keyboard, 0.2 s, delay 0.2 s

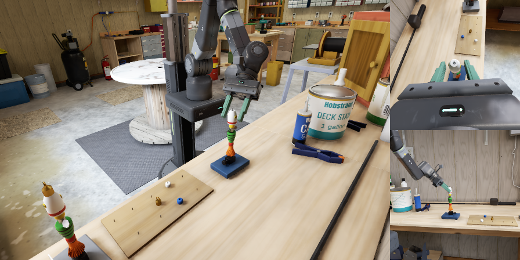R 106 294 629, -39 70 -60, -84 0 54, 46. Camera 495, -2 48 88, 100 4 0

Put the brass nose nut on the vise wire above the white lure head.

> d4 r12 w8 i1 e1 j1 x18
